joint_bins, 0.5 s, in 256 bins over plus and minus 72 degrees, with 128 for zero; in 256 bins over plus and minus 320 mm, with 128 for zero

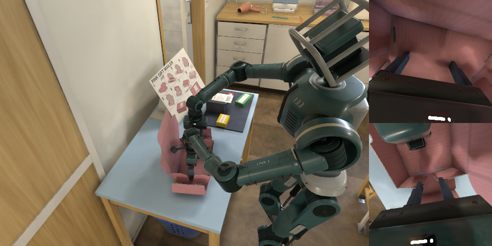R joints 74 26 -88 80 77 -83 -38, 510 -115 81, 0 0 -100, 100 5 0, 40. L joints 64 10 -84 67 66 -81 60, 502 27 15, 0 0 -100, 5 -100 0, 100. Torso joints 454. Base. Camera 317 850 1019, 19 -74 -65, -98 -20 -6

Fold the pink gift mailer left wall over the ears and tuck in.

127 127 127 126 127 130 127 27 128 128 128 128 128 128 128 232 128 128 128 128
